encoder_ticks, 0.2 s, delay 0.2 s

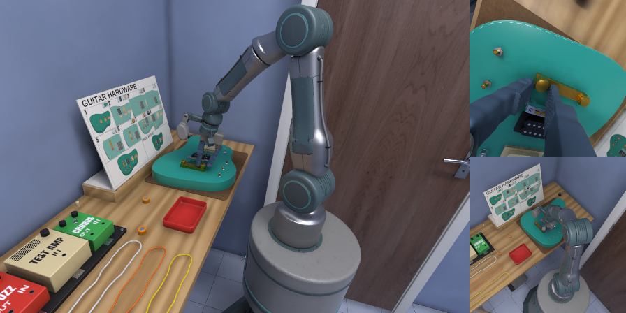R joints 22 9 128 12 35 43, 436 -134 71, 18 5 -98, 95 26 19, 24. Torso joints 98. Base. Camera 58 654 575, 26 -84 -47, -94 -34 9
2300,2155,3505,2183,2443,2537,24,98,0,0,2048

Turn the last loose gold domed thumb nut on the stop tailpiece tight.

2261,2132,3537,2171,2428,2583,24,98,0,0,2048
